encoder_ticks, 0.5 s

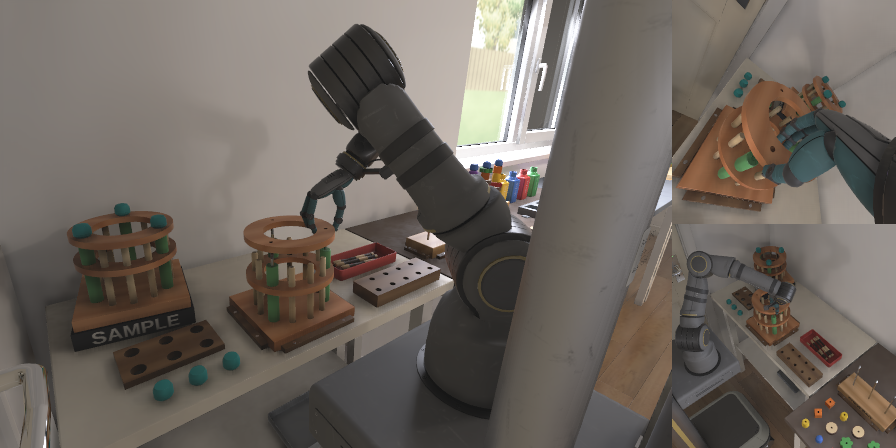R joints -45 41 -84 111 75 93 -129, 427 -27 185, 1 2 -100, 35 93 2, 29, tips 14 17 104, 20 60 106, 6 58 105. Torso joints 537. Base. Camera -122 392 442, 73 -60 -34, -62 -78 3
1541,2515,1098,3314,2901,3110,579,29,14,17,104,20,60,106,6,58,105,537,0,0,2048

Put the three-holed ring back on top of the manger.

1540,2517,1102,3326,2907,3099,564,14,16,41,97,19,47,102,5,46,101,537,0,0,2048
